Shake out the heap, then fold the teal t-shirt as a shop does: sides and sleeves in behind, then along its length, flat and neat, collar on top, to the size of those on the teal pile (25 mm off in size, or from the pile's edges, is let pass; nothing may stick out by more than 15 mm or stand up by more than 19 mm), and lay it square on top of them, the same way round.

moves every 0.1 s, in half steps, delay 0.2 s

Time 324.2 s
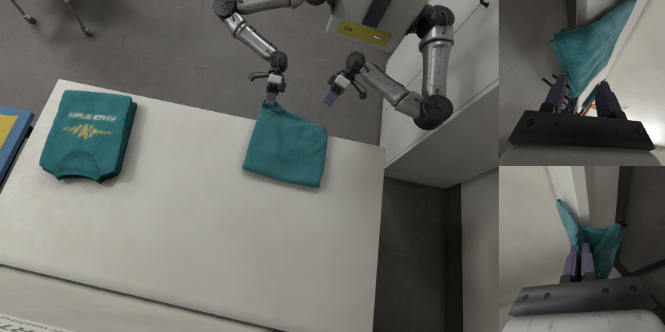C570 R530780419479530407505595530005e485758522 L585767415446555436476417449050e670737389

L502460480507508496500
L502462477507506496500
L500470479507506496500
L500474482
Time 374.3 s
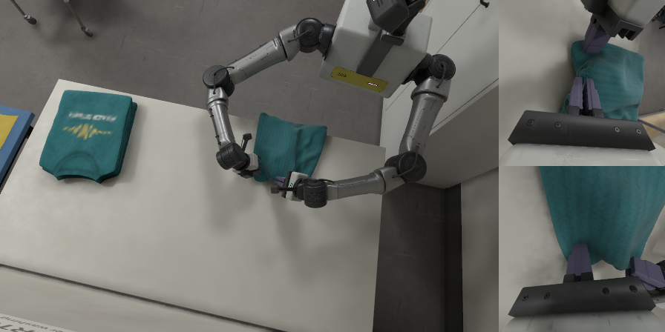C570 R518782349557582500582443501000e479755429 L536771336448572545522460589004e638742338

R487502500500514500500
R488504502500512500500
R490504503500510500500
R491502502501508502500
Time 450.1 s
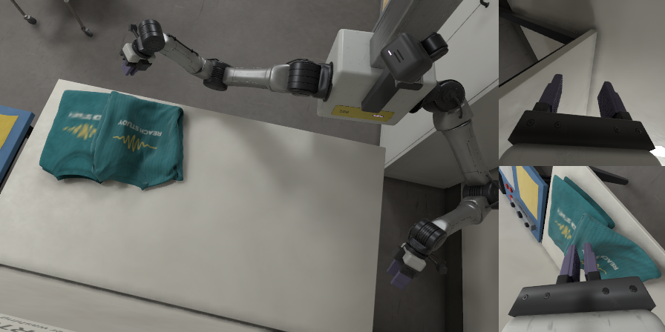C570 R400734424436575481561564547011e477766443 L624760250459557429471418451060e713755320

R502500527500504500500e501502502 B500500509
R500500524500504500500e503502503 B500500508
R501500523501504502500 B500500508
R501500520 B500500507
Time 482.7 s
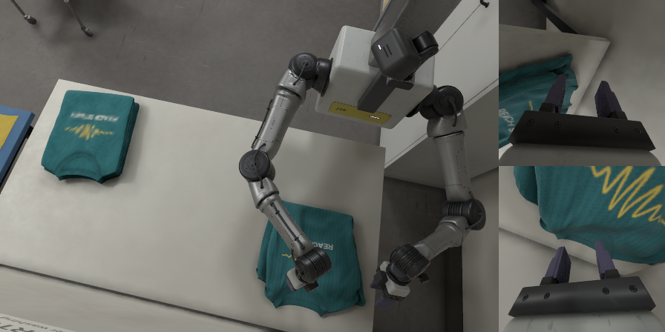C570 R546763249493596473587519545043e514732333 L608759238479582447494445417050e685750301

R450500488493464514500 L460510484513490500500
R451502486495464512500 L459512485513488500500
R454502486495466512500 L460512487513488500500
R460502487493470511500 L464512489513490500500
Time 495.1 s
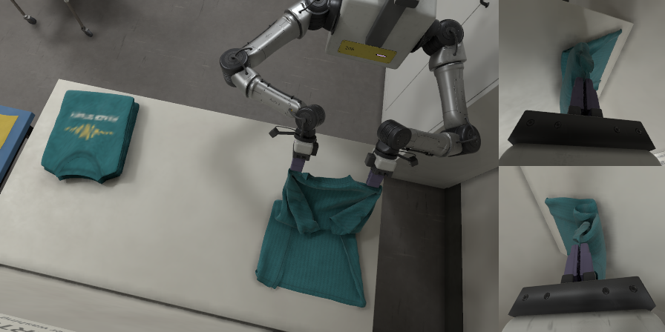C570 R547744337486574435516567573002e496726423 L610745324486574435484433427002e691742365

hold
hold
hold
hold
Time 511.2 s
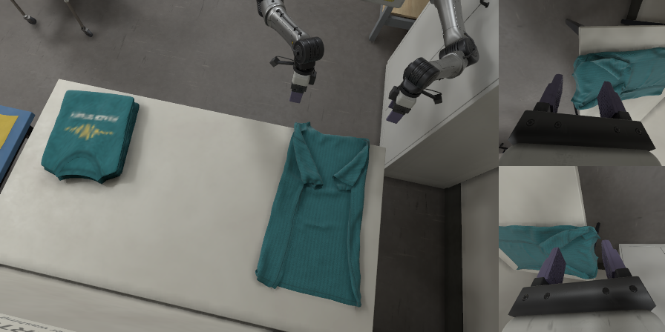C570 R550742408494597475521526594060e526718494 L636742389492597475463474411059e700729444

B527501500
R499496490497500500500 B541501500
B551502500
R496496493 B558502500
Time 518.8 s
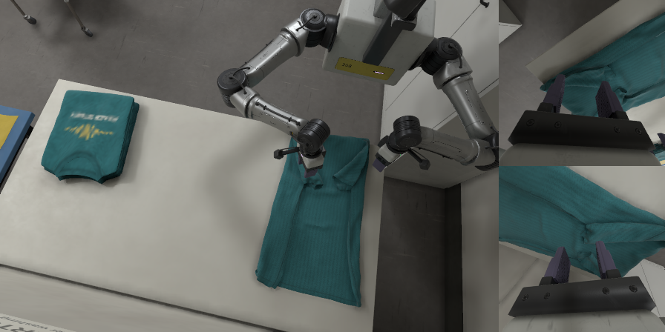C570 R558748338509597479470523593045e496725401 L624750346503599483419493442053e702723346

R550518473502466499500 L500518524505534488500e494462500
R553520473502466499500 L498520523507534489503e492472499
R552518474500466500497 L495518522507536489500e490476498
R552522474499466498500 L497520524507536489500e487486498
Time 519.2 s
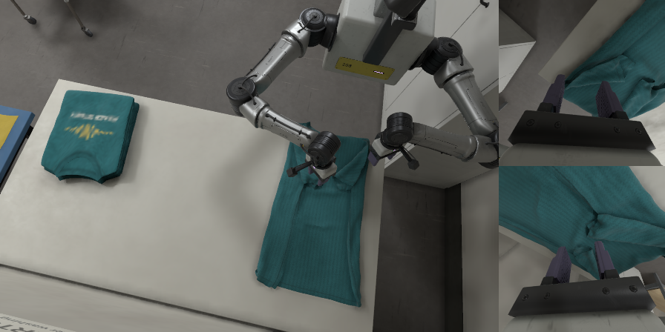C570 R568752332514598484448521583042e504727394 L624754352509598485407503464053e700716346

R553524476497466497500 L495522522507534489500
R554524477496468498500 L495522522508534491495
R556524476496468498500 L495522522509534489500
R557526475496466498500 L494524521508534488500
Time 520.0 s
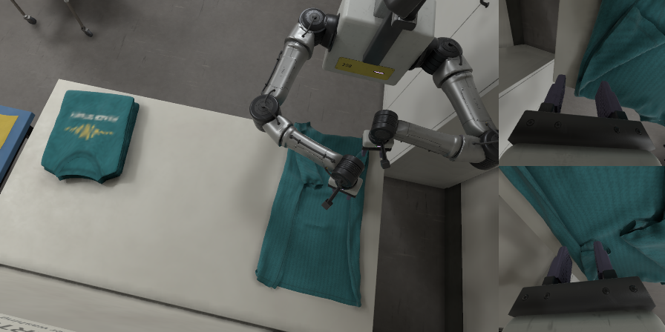C570 R590761322522597490416524549039e523732382 L622763361517598489403519513051e692716344

R547524481496476498500 L495518512506526492500
R531518487497482500500 L495514510503520495503
R519512494497488500500 L495508507502512496500
R509504498
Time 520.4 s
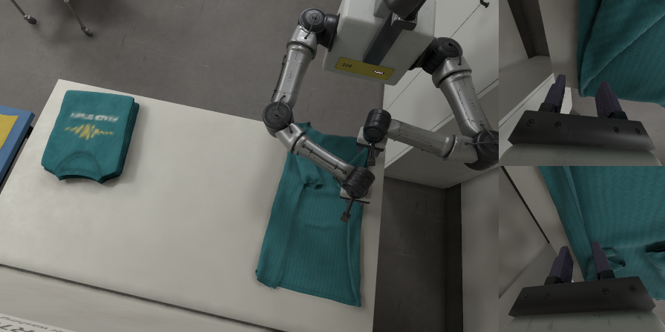C570 R603768317526596493407527526035e534735378 L621768365522597488411525539051e687716344

L500502500500502500497
hold
hold
hold
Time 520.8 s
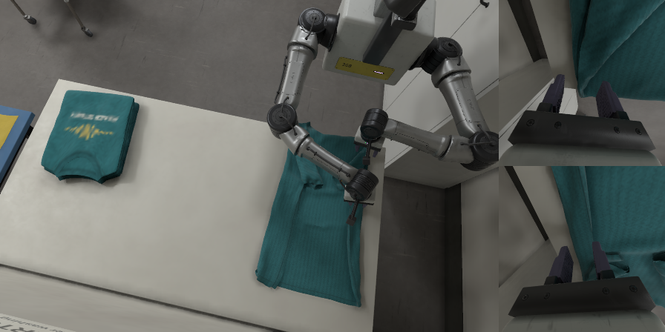C570 R606769316527596494406528520035e536736377 L620769365523597488414526544054e686716344

hold
hold
R500506500 L500506500
R500516500 L500514500
R500528500 L500526500
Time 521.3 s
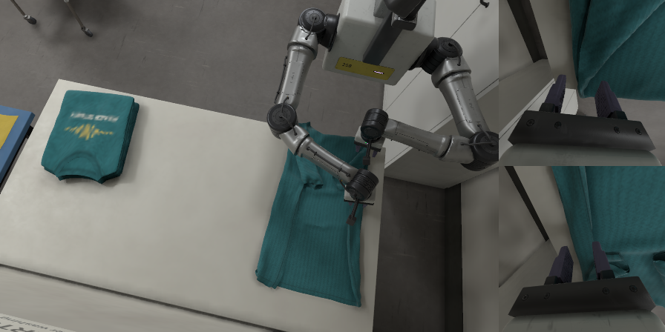C570 R606769316527596494406528520035e536736377 L620769365523597488414526545050e686716344

R498536501503500500500 L500534500500498500500
R498538501 L500536503
R500534500 L498534501
R500528500 L500528500
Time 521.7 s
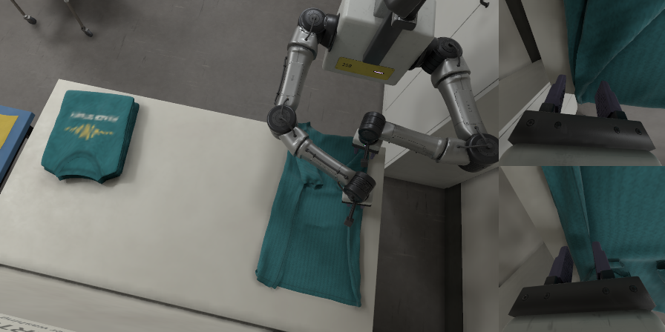C570 R605776316527596495406527521035e537739377 L620775365523597488414526544050e686720344

R501522502 L500522500
R500514500 L501514502
R500508500 L500508500
R500504500
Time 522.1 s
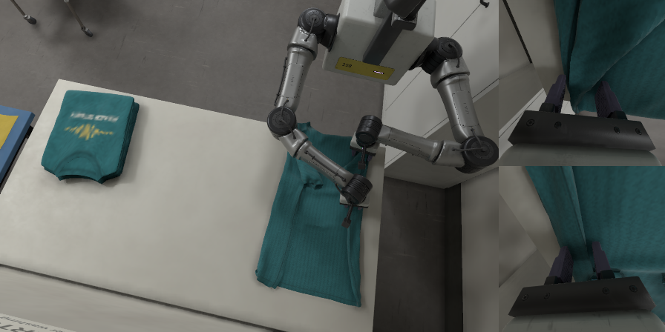C570 R606781316527596495406527521035e537742378 L620781366523597488414526544050e685724343

R500502500
R500500500500500500495 L500500500501500502493
R500500500e499492498
L500500500500500500500
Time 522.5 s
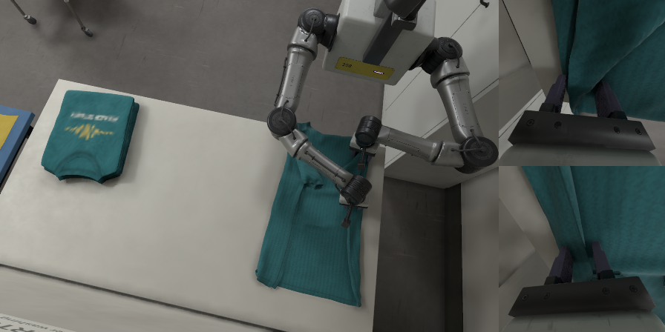C570 R606782316527596495406527521035e537743378 L620781366523597488414526544050e685724343

hold
hold
hold
R500500500500500500496 L500500500500500500494
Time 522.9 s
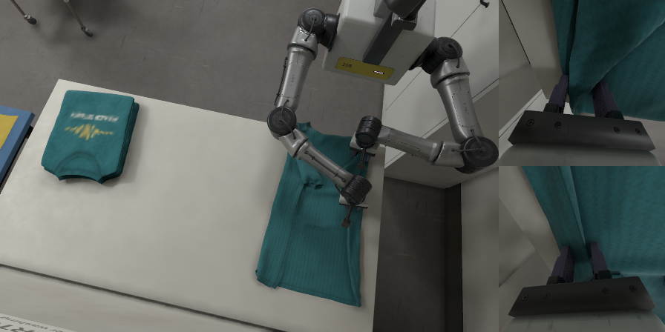C570 R605782316527596495406527521030e537742378 L620781365523597488414526544043e686724344

R500502500 L498502501
hold
hold
R502500499500500500495 L500500500500500500494
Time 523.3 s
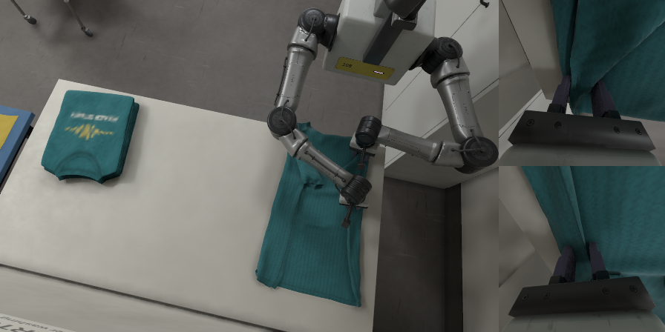C570 R606782316527596495406527521026e537742378 L620781366523597488414526544037e685724344

hold
hold
hold
R501500502500500500496 L500502500500500500494
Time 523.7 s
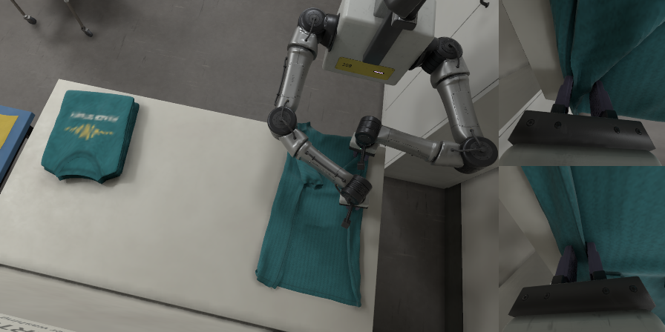C570 R606782316527596495406527521021e537742378 L620781366523597488414526544031e685725343

hold
L500502500
R500502500
hold
hold
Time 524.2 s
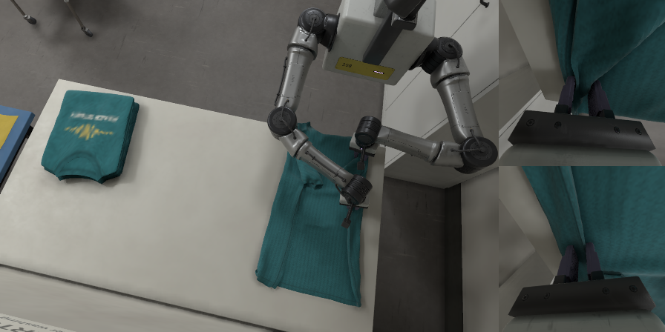C570 R606782316527596495406527521017e537742378 L620782366523597488414526544025e685725343

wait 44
R500500500500500500496 L498500501500500500493
hold
hold
L500500500500500500504
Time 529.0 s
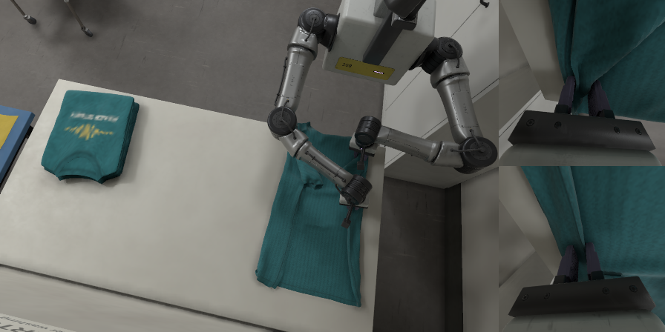C570 R606782316527596495406527521017e537742378 L620782366523597488414526544025e685725343

L500500500500500500504
hold
hold
hold
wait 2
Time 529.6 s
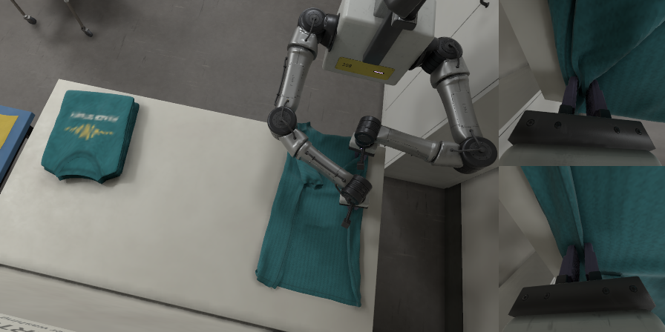C570 R606782316527596495406527521013e537742378 L620782366523597488414526544018e685725343

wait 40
R500500500500500500497 L500502500500500500494
R502500499500500500497
R502500499500500500505
hold
hold
hold
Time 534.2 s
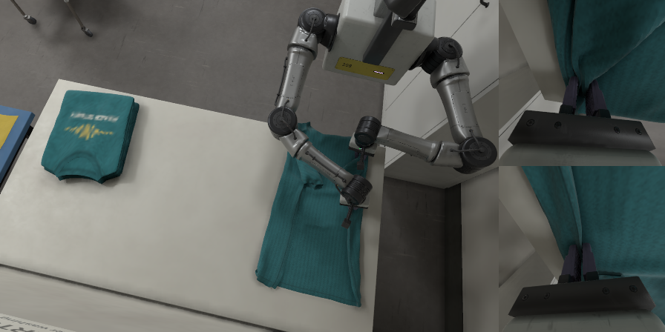C570 R606782316527596495406527521008e537742378 L620782366523597488414526544013e685725343

R500502500500500500497 L499500498500500500496
hold
R500502500500500500504 L500502500500500500497
hold
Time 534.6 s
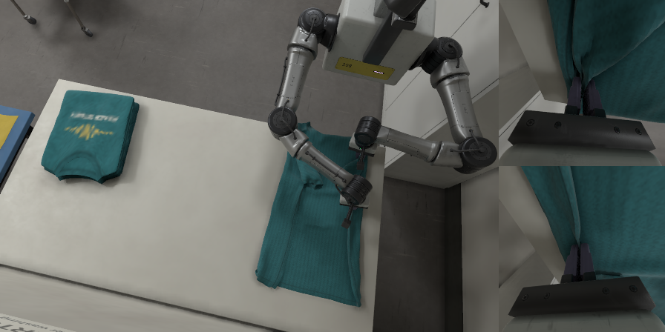C570 R606783316527596495406527521003e537742378 L619782366523597488414526544008e685725343

R500500500500500500495
hold
L498502501
L498502501500500500490
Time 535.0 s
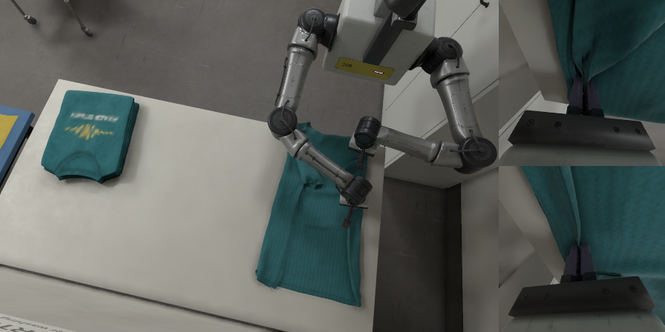C570 R606783316527596495406527521003e537742378 L620782366523597488414526544004e685725343

hold
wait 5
R498498501499500498500 L497498500
R494494502499500496500 L493494501500498497500
R487488503499500493500 L488486502498496494500
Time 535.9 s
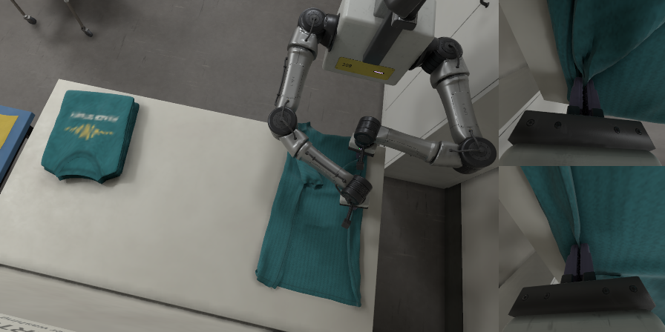C570 R606783316527596495406527521002e537742378 L619782366523597488414526544004e685725343

R481482503498500491500 L485482505495494491500
R480482501497500490500 L484480503495492491500
R483482501498500488500 L484480503497492490500e463464500
R486484502499500490500 L487482503498494491500e464456501
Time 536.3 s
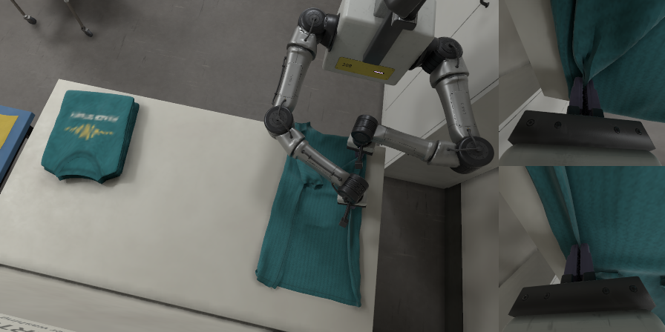C570 R604780317531595494407532520002e534742379 L617780366527595487414530541004e680723343

R487486503498500491500 L488484502496494493500e470462502
R488490502499500493500 L493488501e481478503
L496494501499498498500
L498498501
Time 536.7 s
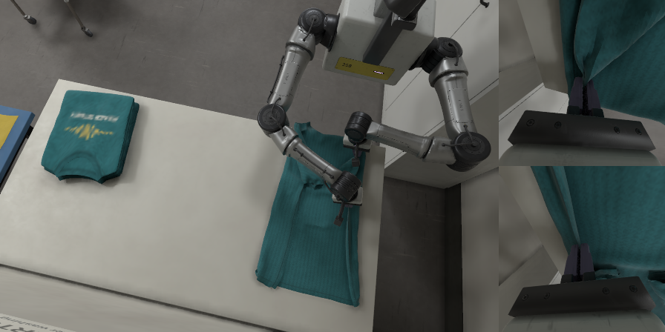C570 R600777317538592492410539520002e529743381 L614776367533593486414536536004e673716343

R502498499 L500498500
hold
hold
R498500501
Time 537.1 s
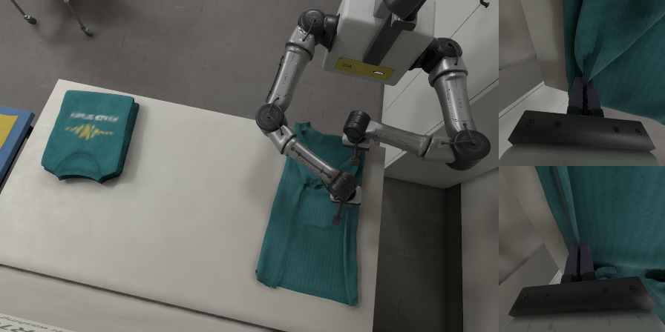C570 R600776317540592492411540520002e528743382 L614775367534593486414537535004e672715344

hold
R497498500499500498500 L500500500500500497500
R493496501 L494498500499498496500e486484502
R484496503499500496500 L487498503499498496500e474478504
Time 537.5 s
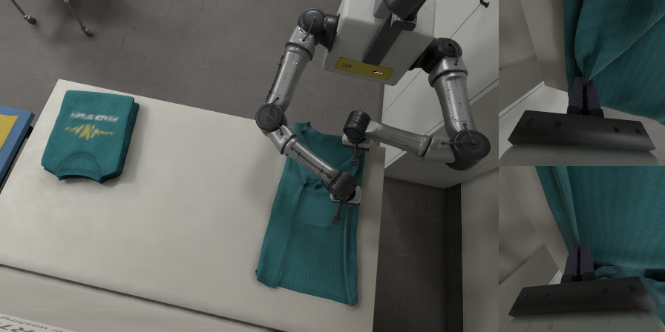C570 R600776317540592492411540520002e528743382 L614775367534593486414537535004e672715344

R475494505498500491500 L480496504498498494500e467478504
R471494506498500491500 L475498505496498493500e458482507
R471494506498500491500 L477498507496498493500e457490508
R474496506498500491500 L478498505496498493500e460492508
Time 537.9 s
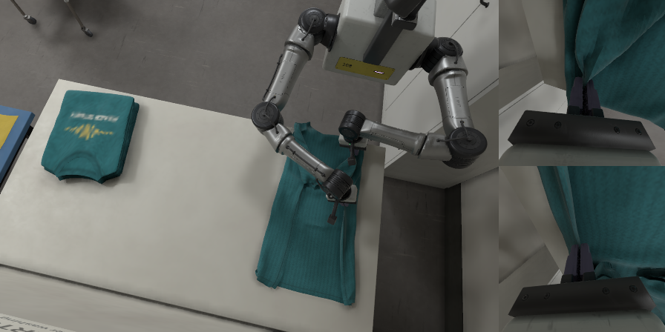C570 R596775318543590491412544519002e524744383 L611775367538591486415541533004e667711344

R474500506498500491500 L480498504496498493500e461484510
R474502506496500493500 L478500505496498493500e458480512
R473502505498500494500 L478502505496498493500e462482511
R473508505499500493500 L478506505498500494500e462490511
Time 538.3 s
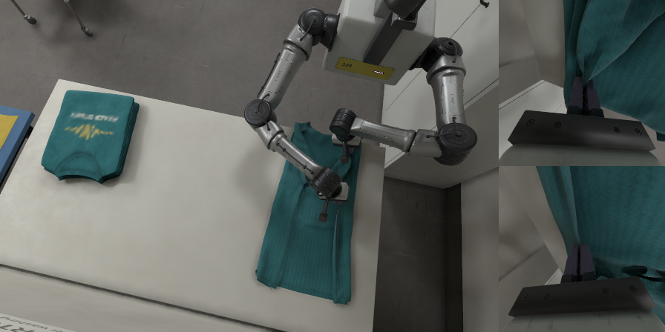C570 R590774319549587489415550518002e518746387 L606774369543589484417546531004e659709346

R475512505499500493500 L480512504498500494500
R478516505498500494500 L481516503498500494500
R481516506499500496500 L484516503498500494500
R484516503499500496500 L487512503499500496500
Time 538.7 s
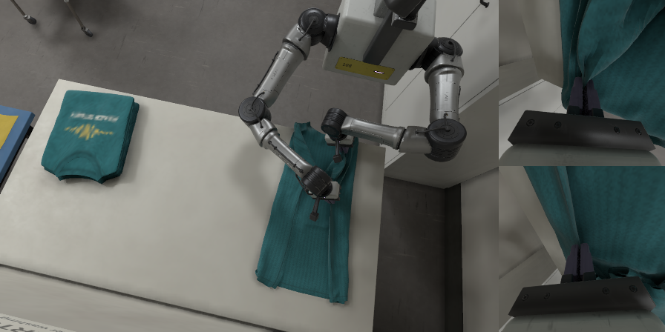C570 R584776320553584488418554518002e513748391 L602776370548586482419551529004e651707348

R490510501 L491508502
R494506500 L496504501499500498500
hold
hold
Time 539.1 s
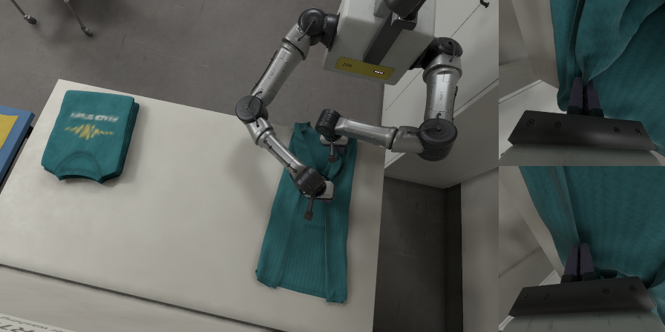C570 R582779321555583488419556517002e511751394 L599779370550585482420553529004e646709349

hold
R503500500501500502500 L506500498503500503500
R503502500503500503500 L513502497504500505500
R504502499503500503500 L516502497504500505500
R503500497501500504524 L512500498501500504526
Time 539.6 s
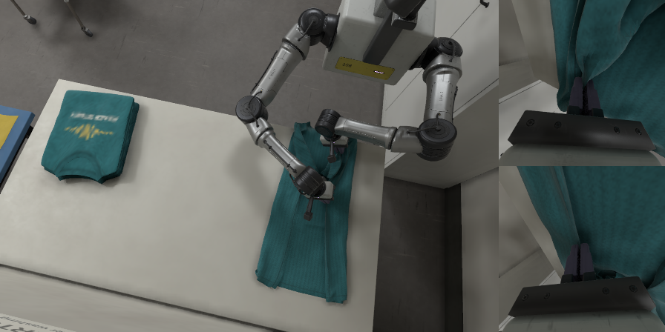C570 R581779321554583488419556517002e511751394 L599779370549585482420553529004e646709349

R500498500 L506498498
R498494501500500500525 L500496500500500500527
R491482502 L491486505
R481470503500500500528 L481472508500500500520
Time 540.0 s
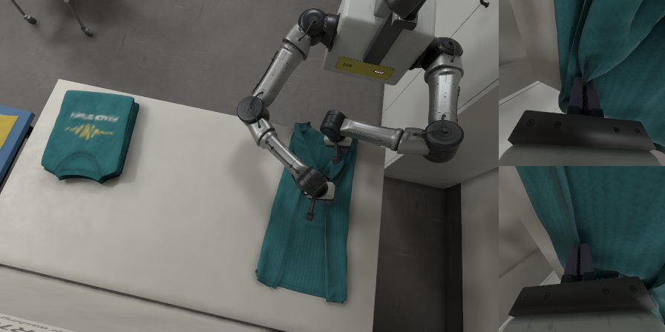C570 R582779321552585489417553518002e512750393 L602779369547587483419550530004e650709348

R467454504500500503500 L475454508500500503500
R457446508499502508512 L474442506500500506505e490452513
R451446505499502517500 L482438500500498513500e512446508
R450452500498502525500 L491440492501496523503e538458499
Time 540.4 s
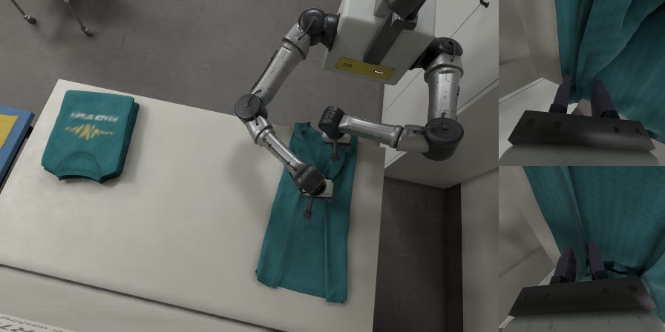C570 R578773321552585489417553518028e509747394 L599773371546587483418549530034e648705349

R449456493496502529500 L502444480502494527500e559470492
R449462486495502531500 L505446472501494528503
R446464480496504529500 L507448465501494528500
R445468476496504529504 L513450457501494528504
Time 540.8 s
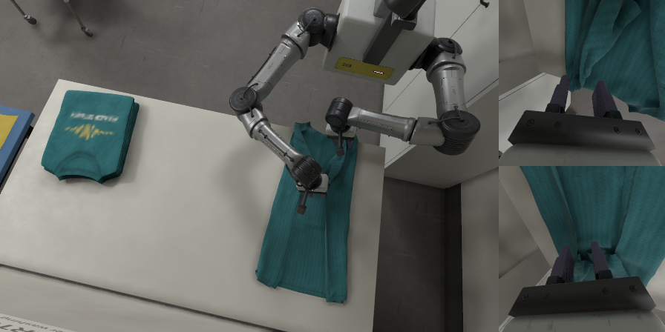C570 R569764322539591486411541519031e505737394 L596762370536592484413539529040e655696350

R446472470496502532500 L524454448502494527500
R449478465498502531500 L533456440502496527500
R453484464496502527500e514464488 L539462438501496526500
R459490467497502524500 L540470439500496521503
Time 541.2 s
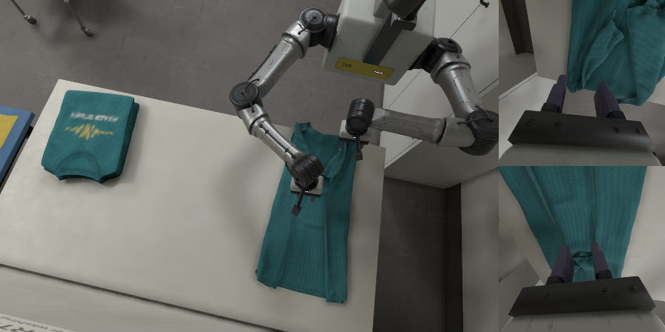C570 R556756317515597482404518520031e506728392 L599749360514598486405517524047e671693348

R469494476497502518500 L530480456500496516500
R481498484498502510500 L521488472499498508500
R491500492498502504500 L510496487
hold
